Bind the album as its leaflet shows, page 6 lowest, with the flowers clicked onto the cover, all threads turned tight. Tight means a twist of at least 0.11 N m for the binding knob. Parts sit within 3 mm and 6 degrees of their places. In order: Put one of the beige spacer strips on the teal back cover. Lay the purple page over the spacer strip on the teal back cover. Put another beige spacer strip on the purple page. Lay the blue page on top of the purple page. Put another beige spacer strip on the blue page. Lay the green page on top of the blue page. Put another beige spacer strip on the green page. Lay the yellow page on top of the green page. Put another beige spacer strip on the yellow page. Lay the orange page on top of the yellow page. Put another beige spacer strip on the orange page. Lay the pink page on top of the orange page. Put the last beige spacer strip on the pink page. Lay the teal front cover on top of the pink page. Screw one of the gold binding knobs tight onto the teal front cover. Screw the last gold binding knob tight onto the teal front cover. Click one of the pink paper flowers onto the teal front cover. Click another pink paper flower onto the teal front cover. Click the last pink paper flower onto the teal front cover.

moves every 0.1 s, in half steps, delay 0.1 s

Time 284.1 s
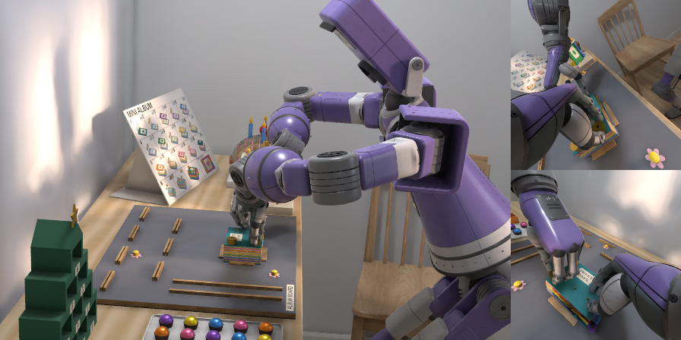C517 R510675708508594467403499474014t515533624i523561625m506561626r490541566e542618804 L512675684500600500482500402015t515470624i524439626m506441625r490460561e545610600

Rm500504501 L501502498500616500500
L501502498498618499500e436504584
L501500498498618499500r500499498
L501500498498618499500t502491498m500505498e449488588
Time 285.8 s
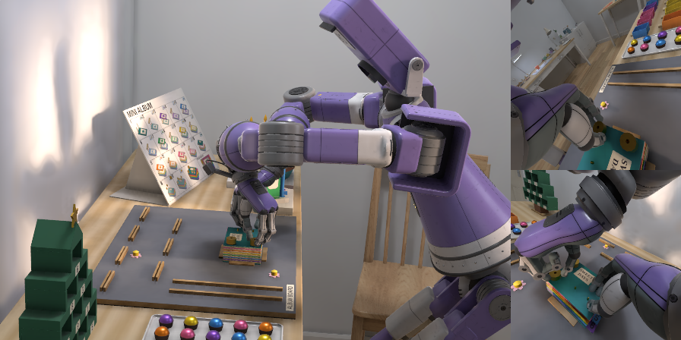C517 R510675708508594467403500474014t515533624i523561625m506562625r490541566e542618804 L512675684500600499426500567018t514473624i524439626m506440625r490457555e521606640

Rm500502502 L500502500502390501500t501502500i500498500m500498500e518510443
L500502500502384501500
L498500501502382501500e531506424
L499500502502380499500t500499500
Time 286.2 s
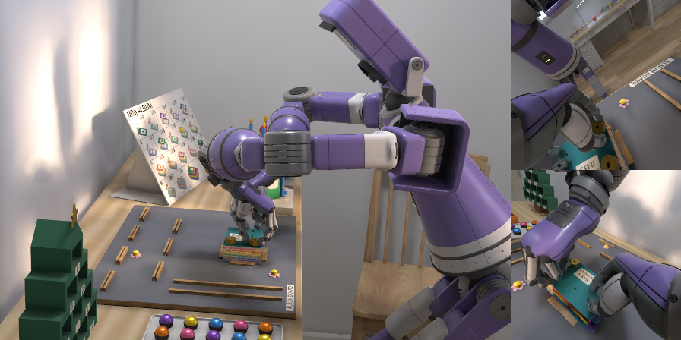C517 R510675708508594467403500474013t515533624i523561625m506561625r490541566e542618804 L512675684499600500400499494022t515475624i524437626m506437626r490457555e524607630

L500498500502378499500t500497500i500498500m500498500r500501502e552496408
L500500500502380501500m500499499
L500500500502382501500
L500500500502380501500i500498500m500498500r500501502e566482427
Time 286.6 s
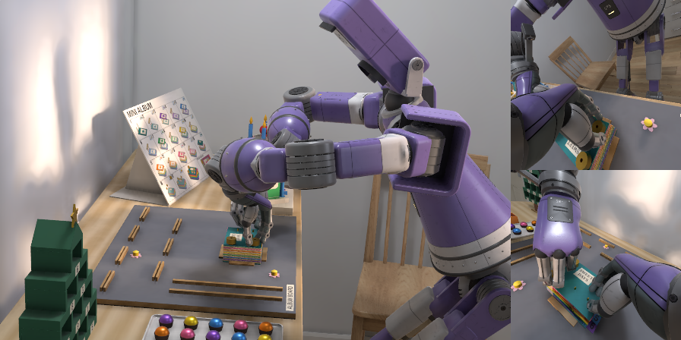C517 R510675708508594467403500474013t515533624i523561625m506561625r490541566e542618804 L512675684499600499443499418021t515472624i524435626m506436625r490458557e534607612

L499498502502400501500
L499498502504422501500e533466470
L500500500502434501500r500500503
L500500500502436501500e521476485
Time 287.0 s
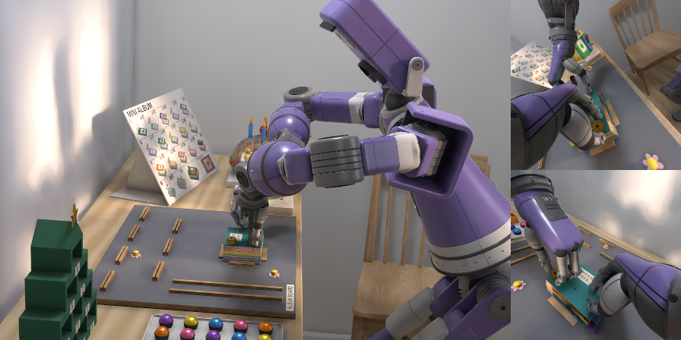C517 R510675708508594467403500474013t515533624i523561625m506561625r490541566e542618804 L511675684499600499509499400023t515472624i524434626m506434625r490459559e545602601

L502500501502436499500e520510481
Re500500500 L502498501501436498500e518540480
L498498501500436500500r500501502e512552487
L496500501501448502500i500501500r500501503e505546495
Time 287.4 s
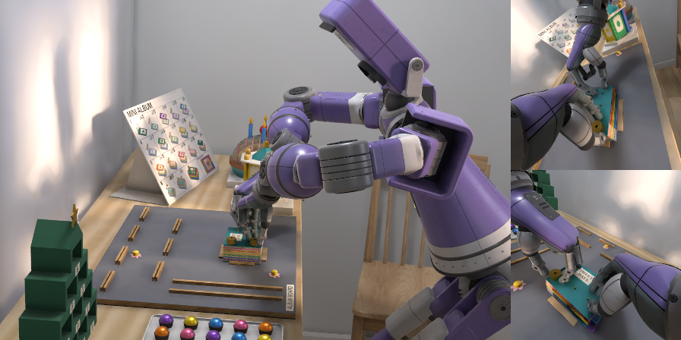C517 R510675708508594467403500474013t515533624i523561625m506561626r490541566e542618804 L512675684500600499554499416023t515472624i524434626m507434625r490459561e549603597

L496500499501472502500r500501503
Rm501504501 Lr500500502
hold
hold
Lt500496501i500506500m500505500r500500501
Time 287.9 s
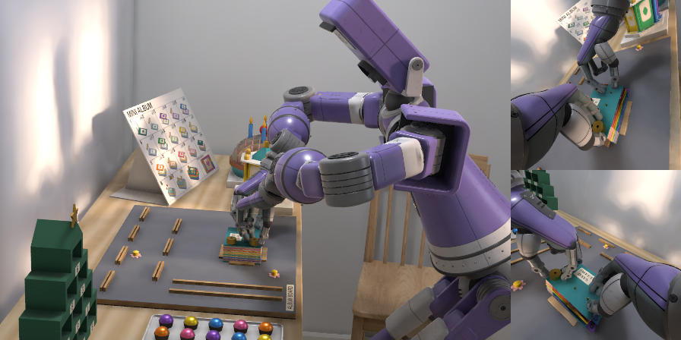C517 R510675708508594467403500474014t515533624i523561625m507562625r490541566e542618804 L511675684499600500568501427022t515472624i524435626m507434625r490460565e550609596

L499500502499502498500
Rm500503502 L499502502499504498500t500501500i500507499m500505500
Rm499503502 L500502500501504498500i499502499m500506500
L500502500500506500500t500494498i499503499m500501499
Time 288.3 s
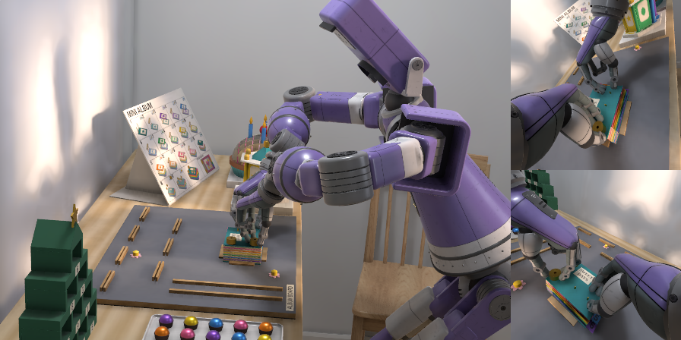C517 R510675708508594467403500474014t515533624i523561625m507562625r490541566e542618804 L511675684500600500567500425018t515472625i524439626m507439626r490460566e549609596

L502502501500514500500t501487498i499505499m500502499r500500499
L502502499500536500500t501483496i499508498m499504497r500500497e499480502
L501502498501558498500t501487497i499507498
L500502500500568500500t501487496i498509497m500506497r500500497
